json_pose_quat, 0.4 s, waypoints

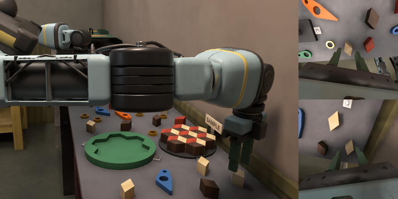R 656 -288 58, 0 0 -100, 90 43 0, 43. L 357 455 59, 0 0 -100, -31 -95 0, 43. Base. Camera 245 -817 401, 30 91 -30, 95 -30 5
{"right": {"position": [0.656, -0.288, 0.058], "rotation": [0.000, -0.532, -0.847, 0.000], "gripper": 0.043}, "left": {"position": [0.357, 0.455, 0.059], "rotation": [0.000, 0.988, -0.155, -0.001], "gripper": 0.043}, "base": [0.000, 0.000, 0.000]}

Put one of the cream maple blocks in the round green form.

{"left": {"position": [0.357, 0.455, 0.034], "rotation": [0.000, 0.989, -0.151, -0.008]}}
